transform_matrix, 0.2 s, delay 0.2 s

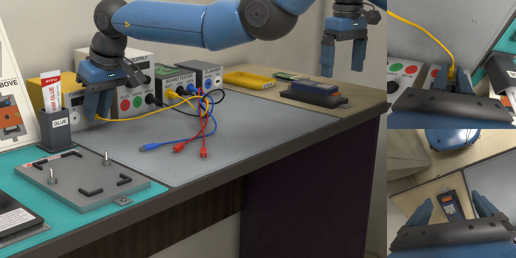R 454 -85 101, 0 0 -100, 0 100 0, 94. L 645 461 44, 35 6 -93, -17 99 0, 24. Base. Camera -398 921 400, 78 -53 -33, -56 -83 0
right matrix: -1.000 0.000 -0.001 0.454 0.000 1.000 0.000 -0.085 0.001 0.000 -1.000 0.101; gripper: 0.094
left matrix: -0.920 -0.172 0.353 0.645 -0.160 0.985 0.061 0.461 -0.359 0.000 -0.933 0.044; gripper: 0.024
base: 0.000 0.000 0.000

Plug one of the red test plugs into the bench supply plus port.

right matrix: -1.000 0.000 0.000 0.453 0.000 1.000 0.000 -0.086 0.000 0.000 -1.000 0.102
left matrix: -0.910 -0.206 0.359 0.628 -0.191 0.979 0.077 0.457 -0.367 0.001 -0.930 0.064
